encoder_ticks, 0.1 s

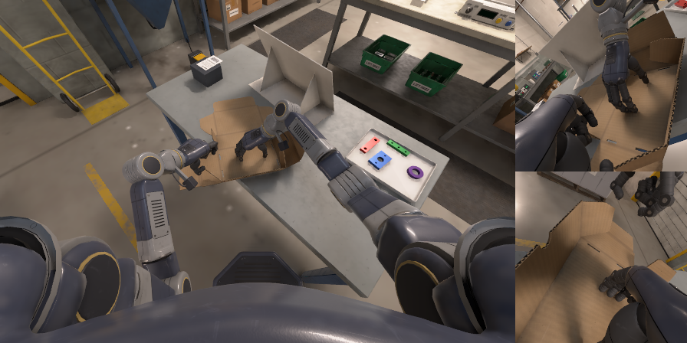R joints 3 49 -43 46 67 -76 -78, 529 20 817, 1 1 -100, -14 99 1, 80, tips 15 -1 125, 21 93 125, 4 94 125, -13 94 122, -27 93 108. L joints 13 1 0 113 36 -75 -43, 453 167 899, 23 -13 -96, -81 53 -26, 30, tips 16 -16 107, 16 -78 108, 6 -44 75, -10 -40 66, -22 -39 59. Torso joints 610. Base. Head 0 60. Camera 95 0 1454, 50 0 -87, 0 -100 0
2084,2602,1563,2575,2814,1182,1165,80,15,-1,125,21,93,125,4,94,125,-13,94,122,-27,93,108,2198,2056,2047,3334,2454,1196,1555,30,16,-16,107,16,-78,108,6,-44,75,-10,-40,66,-22,-39,59,610,0,0,2048,2049,2734

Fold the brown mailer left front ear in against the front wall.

2073,2601,1562,2540,2814,1194,1144,78,9,4,125,21,93,125,4,98,127,-13,94,122,-28,95,107,2194,1956,2043,3348,2438,1312,1563,30,16,-15,107,15,-78,108,7,-44,74,-10,-40,66,-21,-39,60,609,0,0,2048,2048,2734
